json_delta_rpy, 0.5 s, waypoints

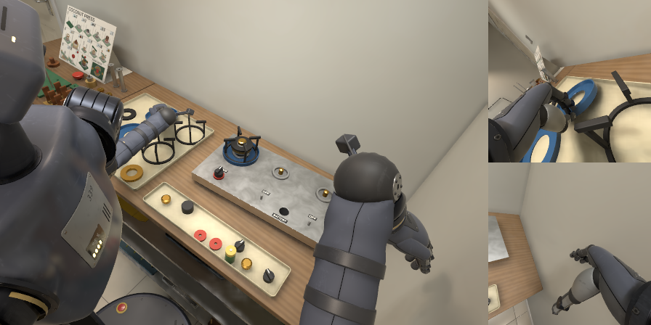R 607 -58 432, 0 0 -100, 100 0 0, 96, tips 15 -12 123, 21 106 124, 4 106 125, -13 107 122, -28 104 102. L 94 779 51, -13 33 -93, 34 -87 -36, 0, tips 15 -42 122, 24 -54 125, 7 -55 125, -10 -41 57, -22 -42 51. Base. Camera 323 -285 871, 10 70 -71, 99 -6 9

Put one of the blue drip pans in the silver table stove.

{"right": {"position": {"x": 0.2, "y": -0.4, "z": -0.1}}, "left": {"position": {"x": 13.0, "y": -11.0, "z": 85.9}, "rotation": {"roll": 9.6, "pitch": 3.8, "yaw": -3.5}, "thumb": {"thumb_x": 7.2, "thumb_y": -37.7, "thumb_z": -24.8}, "index": {"index_x": -5.5, "index_y": 22.5, "index_z": -11.8}, "middle": {"middle_x": -3.0, "middle_y": 23.0, "middle_z": -16.0}, "ring": {"ring_x": -0.5, "ring_y": -0.6, "ring_z": -0.6}, "little": {"little_x": 0.2, "little_y": 0.0, "little_z": -0.5}}}
